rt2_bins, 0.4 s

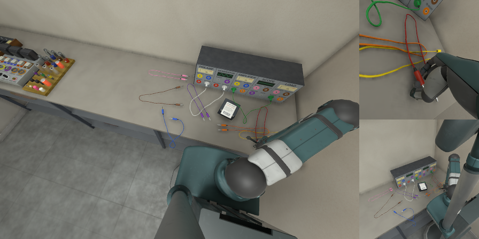R 366 -277 846, -2 -3 -100, 75 -66 0, 8, tips 17 31 107, 18 63 108, 7 44 74. Base. Camera -2 189 1778, 40 11 -91, 26 -96 0

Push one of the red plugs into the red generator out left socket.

0 128 128 128 128 128 128 255 129 137 125 130 119 124 128 128 125 128 128 128
